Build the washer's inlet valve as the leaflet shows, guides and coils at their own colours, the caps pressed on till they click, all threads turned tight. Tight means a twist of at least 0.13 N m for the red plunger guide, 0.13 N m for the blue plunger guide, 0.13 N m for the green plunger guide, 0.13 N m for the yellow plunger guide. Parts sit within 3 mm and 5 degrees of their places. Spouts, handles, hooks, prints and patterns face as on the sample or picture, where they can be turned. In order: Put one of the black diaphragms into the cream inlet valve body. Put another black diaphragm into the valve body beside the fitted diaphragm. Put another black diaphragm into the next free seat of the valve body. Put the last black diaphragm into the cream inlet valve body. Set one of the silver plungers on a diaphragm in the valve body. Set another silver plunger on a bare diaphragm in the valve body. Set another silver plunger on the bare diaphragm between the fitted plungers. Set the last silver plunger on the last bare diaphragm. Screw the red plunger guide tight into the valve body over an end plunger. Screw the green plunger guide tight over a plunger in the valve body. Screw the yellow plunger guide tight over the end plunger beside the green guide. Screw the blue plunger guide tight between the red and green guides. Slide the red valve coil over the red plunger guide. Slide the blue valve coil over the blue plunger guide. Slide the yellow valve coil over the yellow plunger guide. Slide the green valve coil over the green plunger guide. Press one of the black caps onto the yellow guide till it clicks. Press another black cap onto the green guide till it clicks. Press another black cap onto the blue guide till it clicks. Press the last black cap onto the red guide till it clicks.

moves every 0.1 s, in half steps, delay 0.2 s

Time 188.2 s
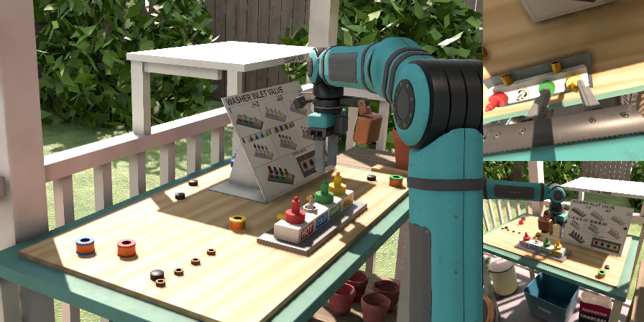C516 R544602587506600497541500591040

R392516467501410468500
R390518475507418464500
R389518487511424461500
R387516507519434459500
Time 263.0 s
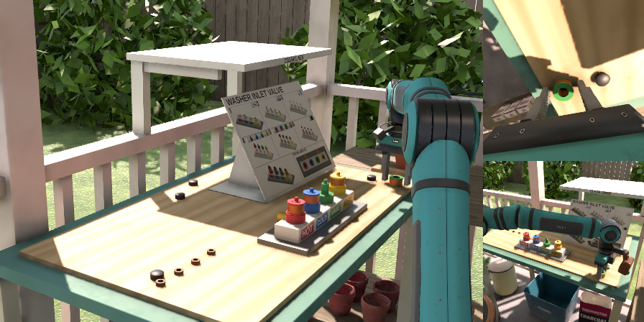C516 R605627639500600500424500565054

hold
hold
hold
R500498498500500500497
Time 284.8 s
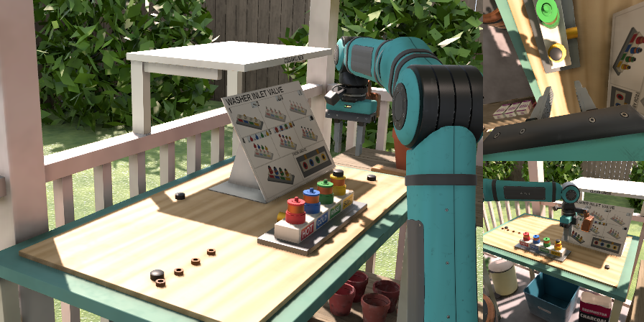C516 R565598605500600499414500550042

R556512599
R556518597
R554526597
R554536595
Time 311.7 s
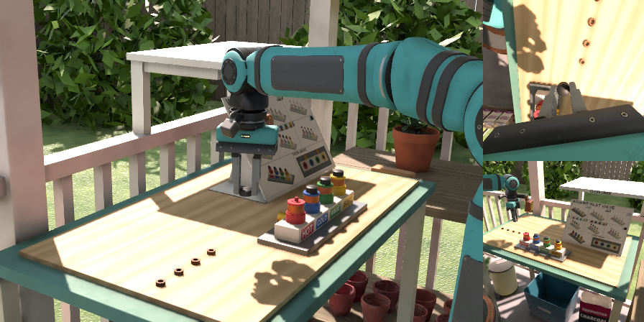C516 R506597528500600499402500518023

R597498566
R587506559
R561520541
R532530521
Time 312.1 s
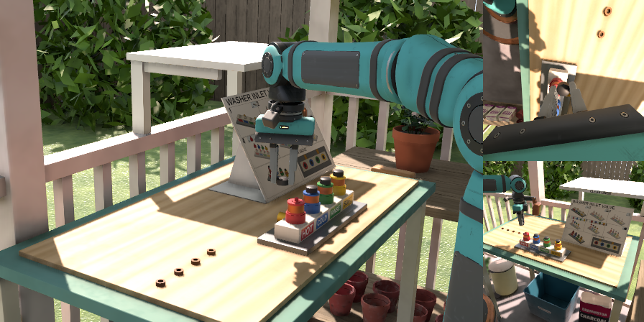C516 R522597539500600499402500518023

R512524505
R504510500
hold
hold
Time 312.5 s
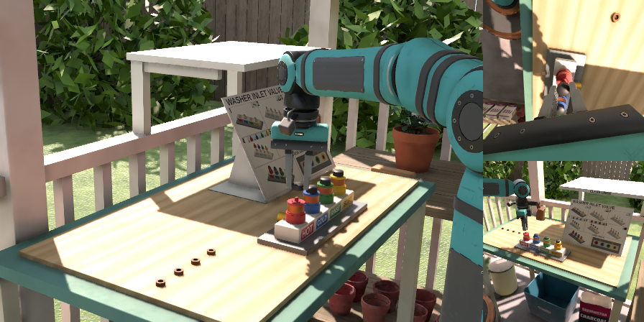C516 R528601543500600499402500518023

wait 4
R498512498
R496524498
R496528498
R500520498
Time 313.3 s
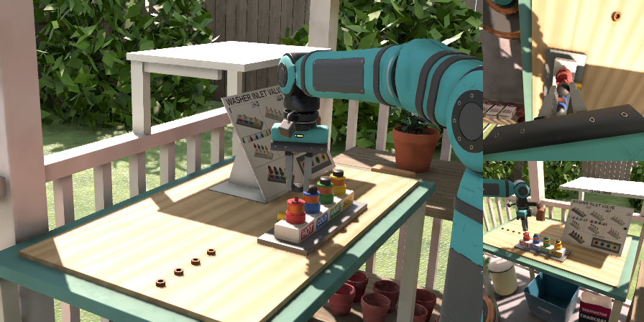C516 R528603543500600500402500518023

R502514498
R500512498
R500508498
hold
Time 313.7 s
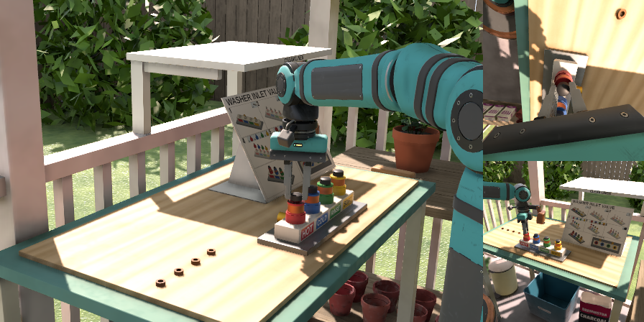C516 R527607543500600500402500518023

hold
R500514498
R500524498
R500534498
R500542498
R500542498
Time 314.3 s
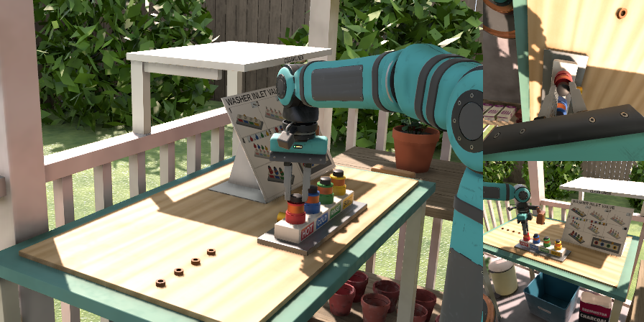C516 R527607543500600500402500518023

R500540498
R500524498
R500510498
R500500498
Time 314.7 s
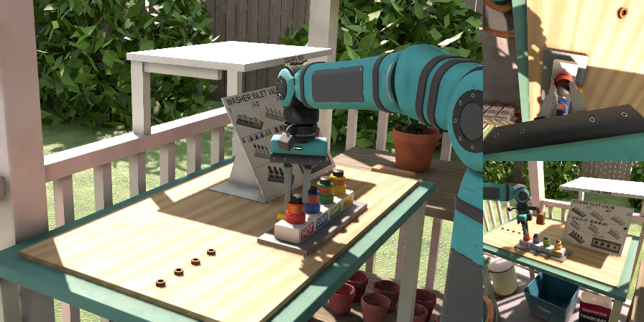C516 R527608543500600501402500518023

R500494498
R500492498
hold
hold
R500492498500500502513
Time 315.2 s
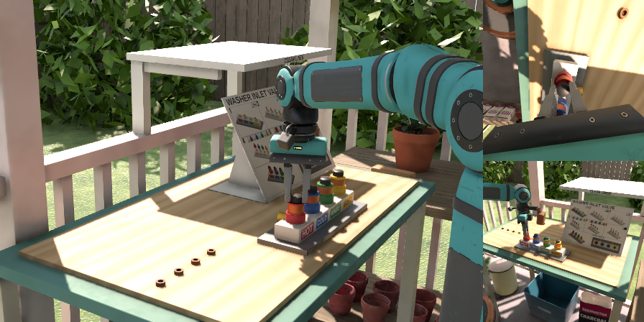C516 R527608543501600499402501518023

hold
hold
hold
R500498498
hold
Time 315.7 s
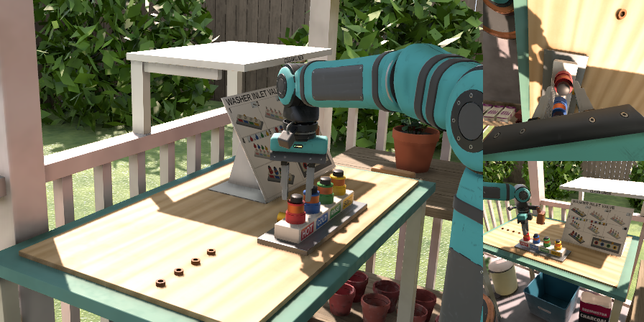C516 R527607543500600499402500518036

hold
R500484498
R502466500
R504440504
R509422511
R512402519
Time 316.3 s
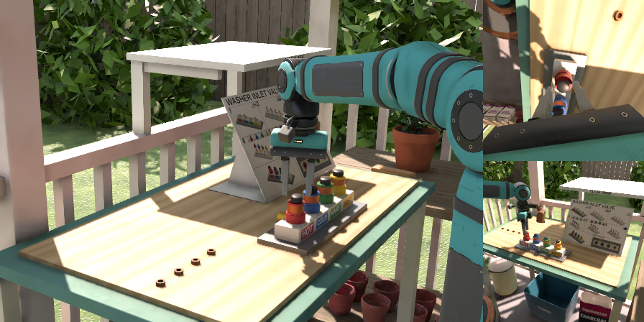C516 R527603544500600499402500518036

R518392528
R527402540
R532424549
R527462540
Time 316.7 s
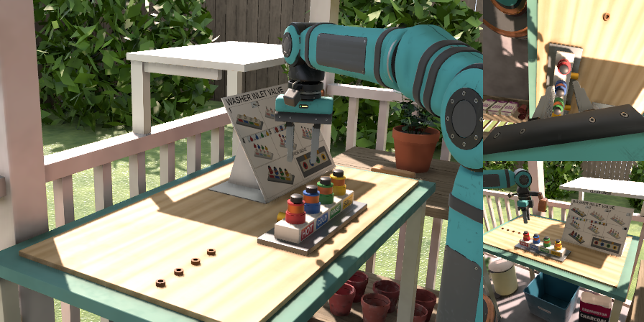C516 R531583549500600500402500518036

R518492526
R509506509
hold
hold
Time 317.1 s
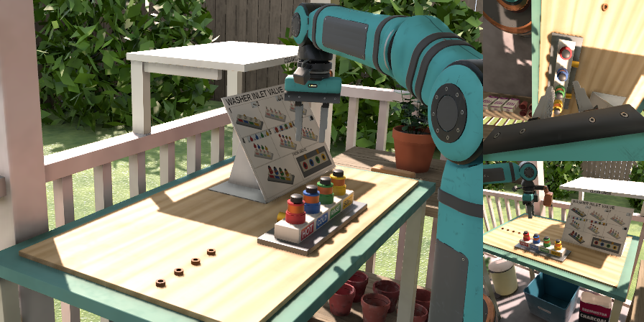C516 R534579555500600499402500518036

hold
hold
hold
R498498498
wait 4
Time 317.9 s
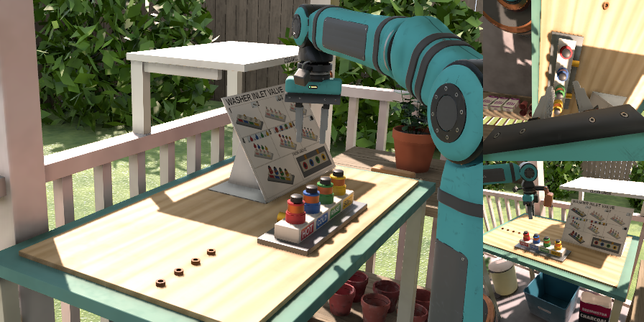C516 R534580555500600499402500518036

hold
hold
hold
hold
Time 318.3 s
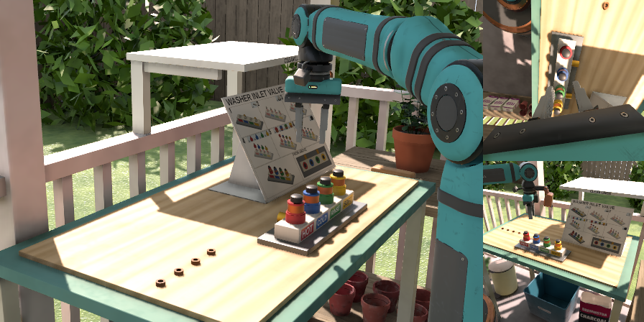C516 R534580555500600499402500518036

hold
hold
hold
hold
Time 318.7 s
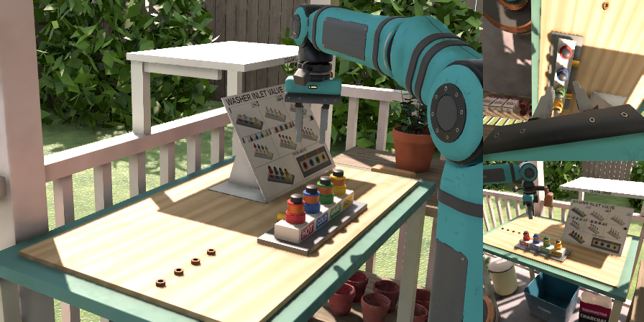C516 R534580555500600499402500518036

done
